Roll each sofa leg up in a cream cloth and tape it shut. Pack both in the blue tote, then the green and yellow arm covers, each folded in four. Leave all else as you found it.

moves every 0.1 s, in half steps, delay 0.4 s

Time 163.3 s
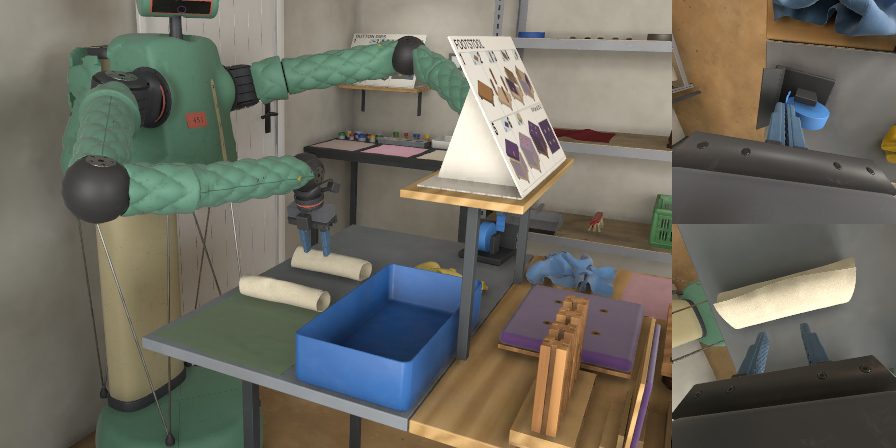C516 R490629628513597522587500451045e394565527 L612615671512598516442520421001e553514769

hold
hold
L498472506492500506500
L498448510482500514500
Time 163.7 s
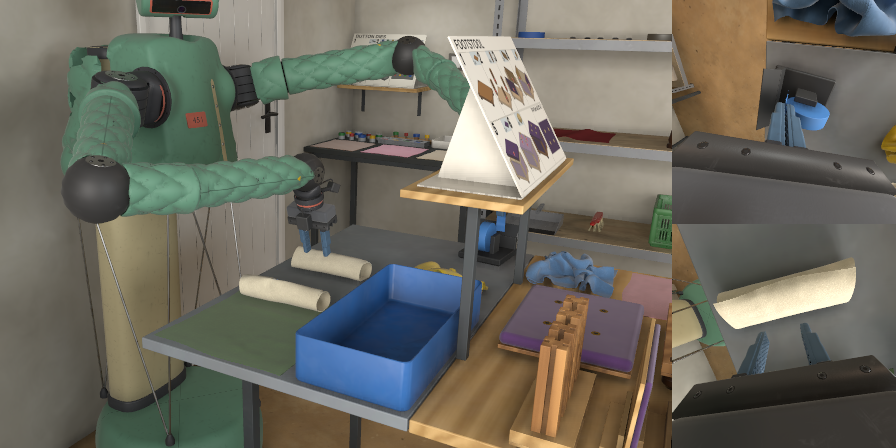C516 R490629628513597522587500451045e394565527 L612615671512598516442520421001e553514769

L498438514478500516500
L494444514478500516500
L478454512480500514500
L460466511484498512500
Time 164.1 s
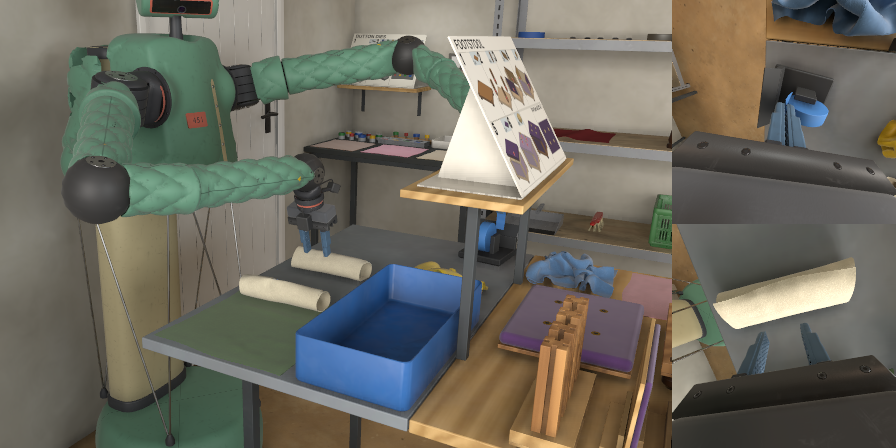C516 R490629628513597522587500451045e394565527 L612612671509599512442515420001e552514771

L444474509484498512500e496508538
L430480509482498512500e495510540
L420486507480498514500e493518548
L414490505478498516500e493526550
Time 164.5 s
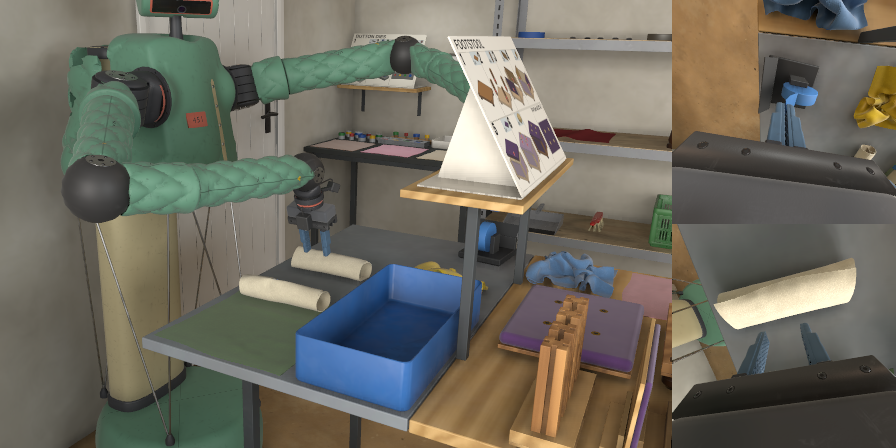C516 R490629628513597522587500450045e394565527 L609601674499600497441497419001e551514783

L408494503478498516500
L402498501476498518500
L394502497474496518500
L394506493474496518500e491540542
